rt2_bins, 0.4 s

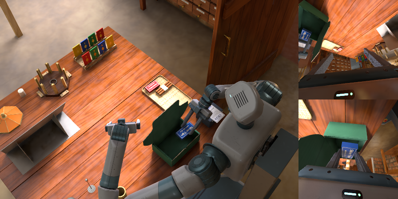R 371 -53 123, 9 68 -72, -99 14 1, 53. L 559 228 355, 46 -46 -76, 71 71 0, 128. Base. Camera -173 739 1848, 41 -39 -83, -75 -66 -6

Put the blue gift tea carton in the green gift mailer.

0 128 148 128 129 128 133 156 128 129 128 128 128 128 0 128 128 128
